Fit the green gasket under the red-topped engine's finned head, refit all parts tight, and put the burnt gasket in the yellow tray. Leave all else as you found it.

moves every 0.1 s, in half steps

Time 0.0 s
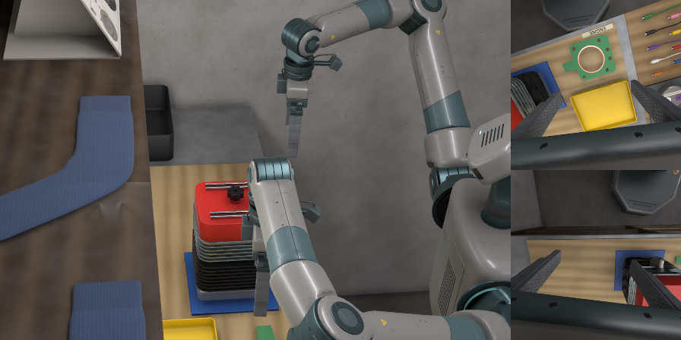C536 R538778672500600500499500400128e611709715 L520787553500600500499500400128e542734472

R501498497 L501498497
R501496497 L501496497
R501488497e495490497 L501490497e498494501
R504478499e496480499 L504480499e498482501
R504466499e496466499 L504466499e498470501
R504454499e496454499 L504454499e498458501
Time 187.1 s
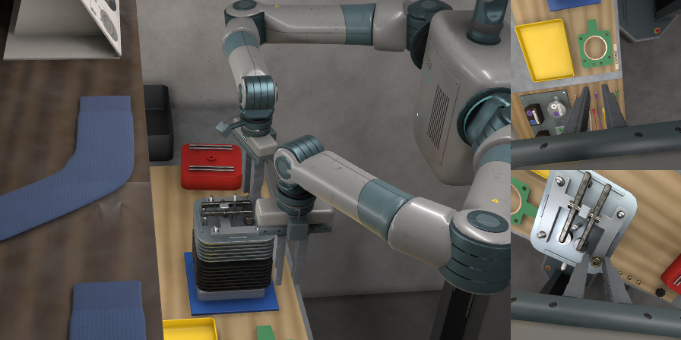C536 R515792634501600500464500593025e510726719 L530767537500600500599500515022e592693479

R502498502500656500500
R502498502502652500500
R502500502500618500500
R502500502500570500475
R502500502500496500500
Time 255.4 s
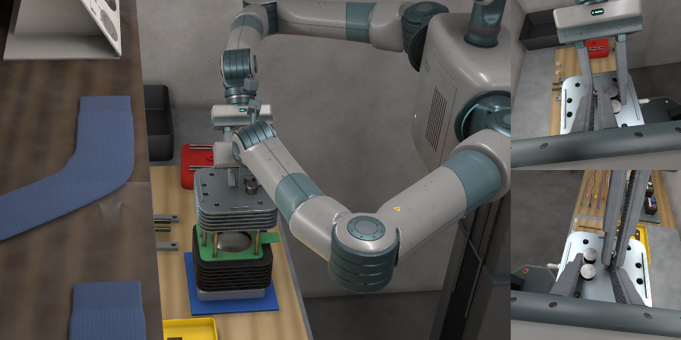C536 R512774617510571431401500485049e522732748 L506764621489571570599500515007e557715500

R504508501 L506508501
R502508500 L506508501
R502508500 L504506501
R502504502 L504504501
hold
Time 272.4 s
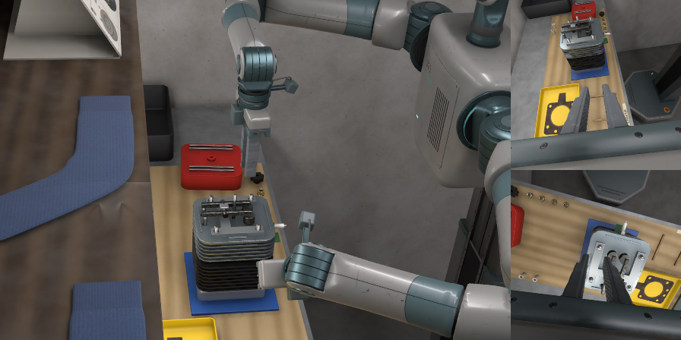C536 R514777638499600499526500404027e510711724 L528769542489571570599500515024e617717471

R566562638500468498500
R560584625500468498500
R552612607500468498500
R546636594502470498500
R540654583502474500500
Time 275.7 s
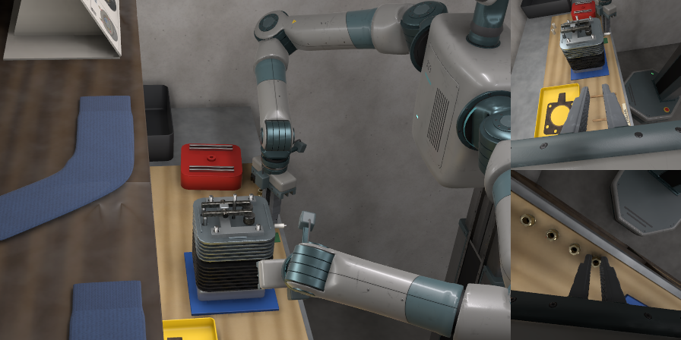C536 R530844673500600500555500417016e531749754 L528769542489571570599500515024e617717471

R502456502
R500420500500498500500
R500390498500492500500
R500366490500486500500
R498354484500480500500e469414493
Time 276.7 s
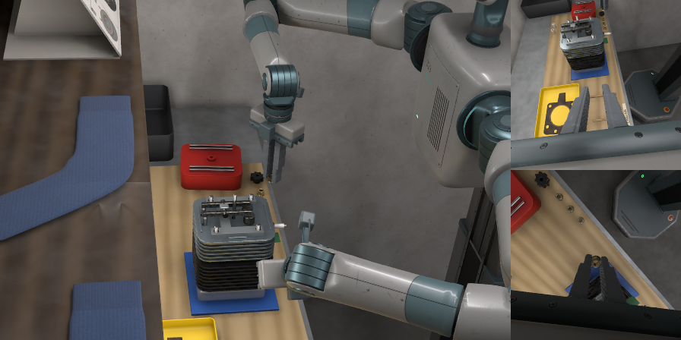C536 R528798662500600500576500435016e520725748 L528769542489571570599500515024e617717471

R493372430500454500500e457414427
R494396434500454500500e463426427
R494424436500452500500
R490452422500452500500
R487472403500452500500
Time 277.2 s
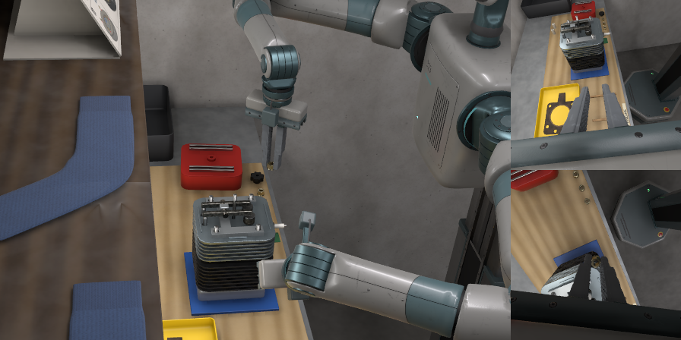C536 R526781648500600500593500463016e513712733 L528769542489571570599500515024e617717471

R482486378500454500500
R479492361498458500500
R478496351498464502500
R478500351498470502500e480502353
R481514363498476502500e488508365
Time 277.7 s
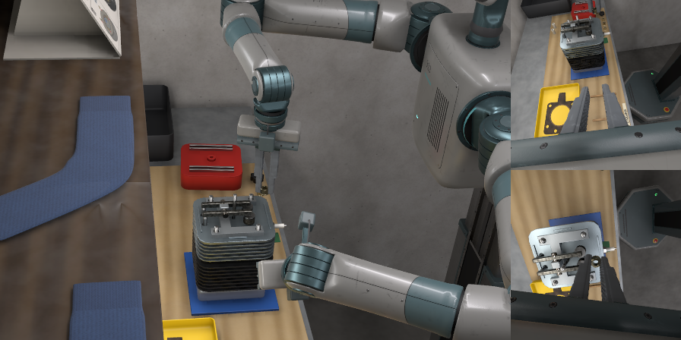C536 R522780620501600501599499488016e507711707 L528769542489571570599500515024e617717471

R483528384498482502500
R490540422
R495544457
R498534484
hold
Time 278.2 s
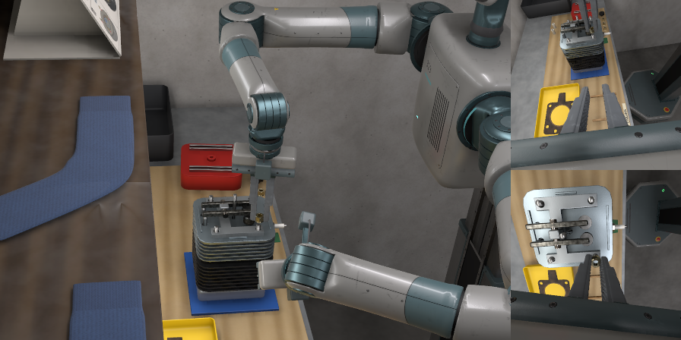C536 R520787607500600500600500494016e506715692 L528769542489571570599500515024e617717471

hold
hold
hold
hold
R500502502
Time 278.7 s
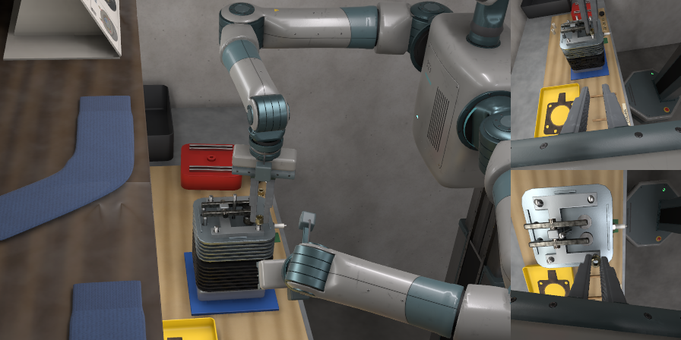C536 R520788607500600500600500494016e506716691 L528769542489571570599500515024e617717471

R500504502
R499508504
R502510502
R502512502
R502514502
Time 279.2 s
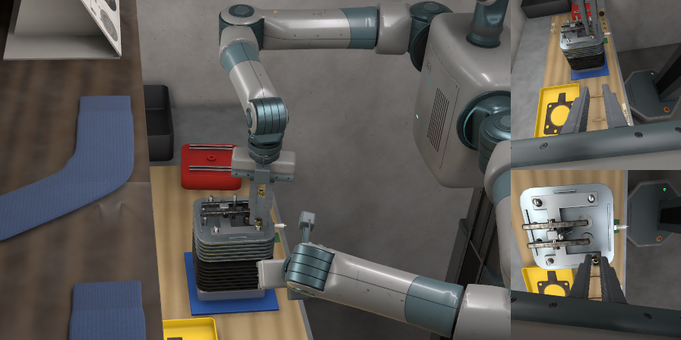C536 R519790607500600500600500494016e506717691 L528769542489571570599500515024e617717471

R502514502
hold
hold
hold
R502502502500546500500
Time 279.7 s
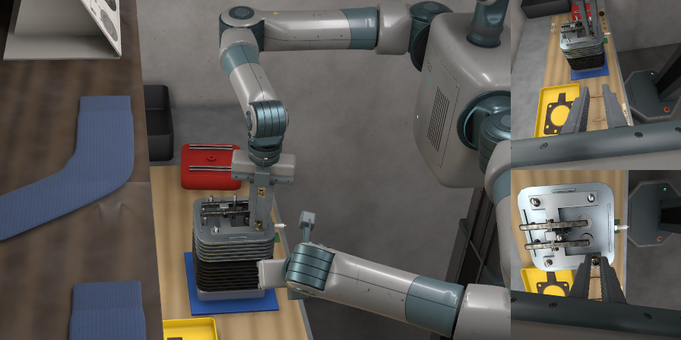C536 R520791607500600500600500494016e506718691 L528769542489571570599500515024e617717471

R502504502500592500500
R502504502500632500500
R502504502500648500500
R502504502500654500500
R502504502500656500500
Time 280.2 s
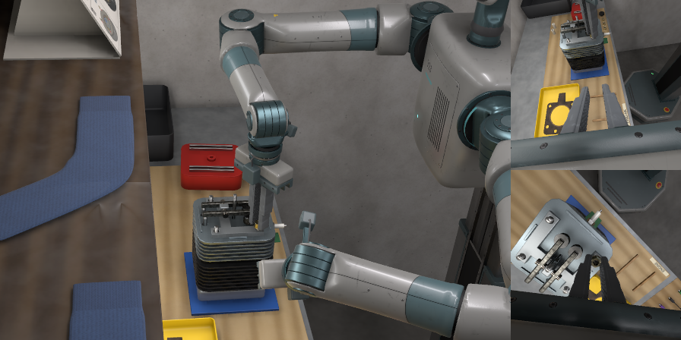C536 R520791607500600500561500421016e506720691 L528769542489571570599500515024e617717471

R502504502500658500500
R502504502500658500500
R502504502500658500500
R501504504500658500500
R501504504500658500500
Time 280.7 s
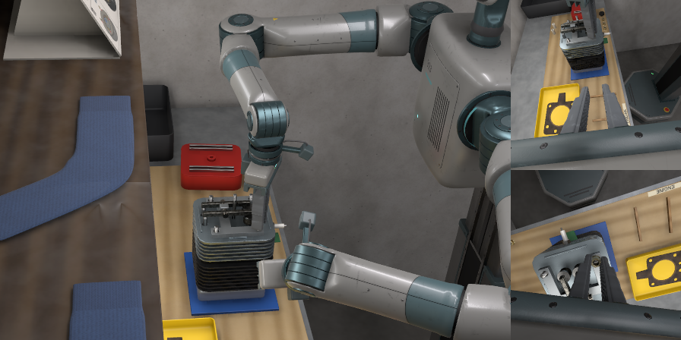C536 R520791607500600500462500408016e507723691 L528769542489571570599500515024e617717471

R501504504500658500500e503516496
R501504504500658498500
R501504504500658498500
R501504504500658498500
R501504504500658500500
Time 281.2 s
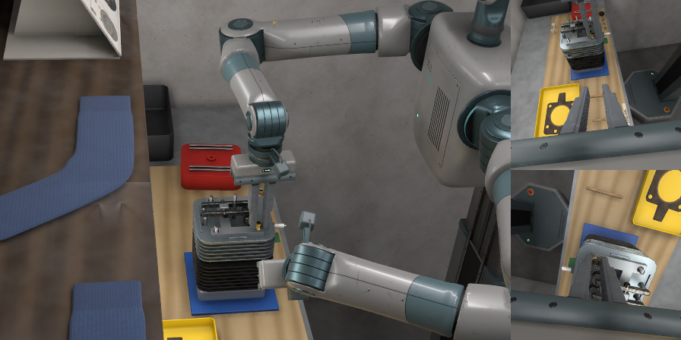C536 R520792607500600500401500486016e507726692 L528769542489571570599500515024e617717471

R501504504502658500500
R501504504502658500500
R501504504500658500500
R501504504500658500500e502520498
R503504505500658500500
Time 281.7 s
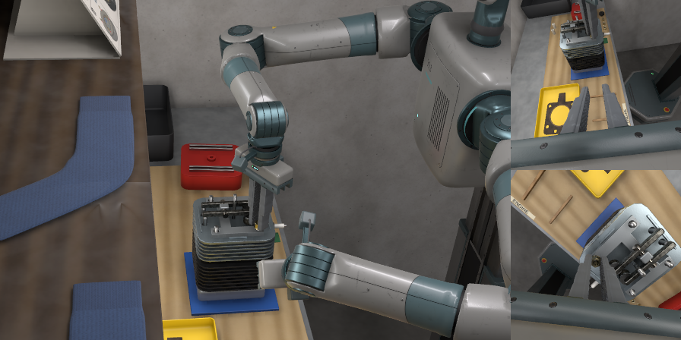C536 R519792607500600500438500579016e508730692 L528769542489571570599500515024e617717471

R503504505500658500500
R503504505500658500500
R503504505500658498500
R504504503500658498500
R504504503500658498500
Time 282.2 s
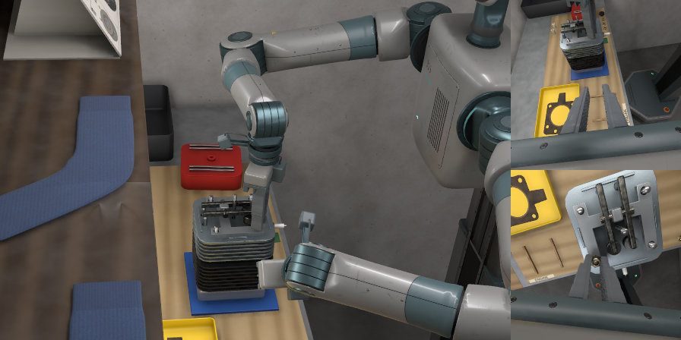C536 R519792607500600500537500593016e508734691 L528769542489571570599500515024e617717471

R504504503500656500500
R504504503500624500500
R502504502500578500500
R502504502500538498500
hold
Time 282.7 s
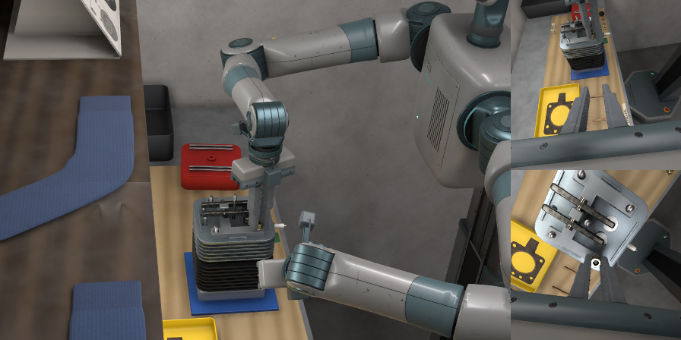C536 R519792607500600500585500553016e509738691 L528769542489571570599500515024e617717471

hold
R502504502500502500500
hold
hold
R502498502
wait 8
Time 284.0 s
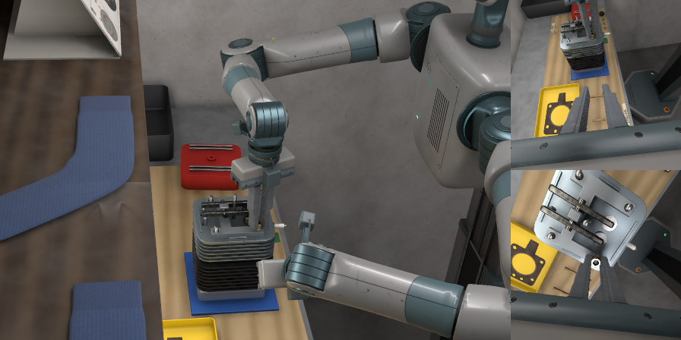C536 R519792607500600500586500551016e509738691 L528769542489571570599500515024e617717471

R502500502500454500510e491462503
R502502502500408500509
R502502502500368500500
R504502503498352500500
R504500503498346500500
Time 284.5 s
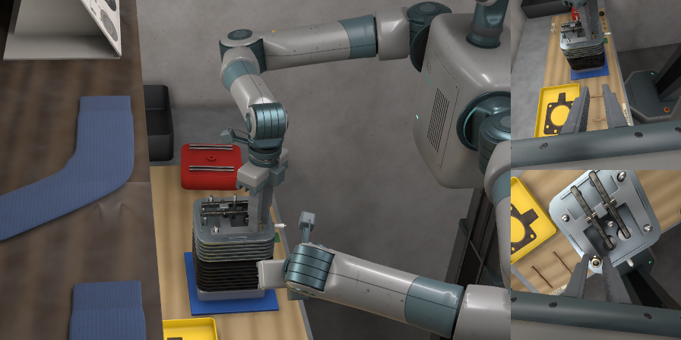C536 R519792607500600500546500589025e508732691 L528769542489571570599500515024e617717471

R504500503498344500500
R501498504500344500500
R502496502500344500500
R502498502500346500500
R502498502498344500500
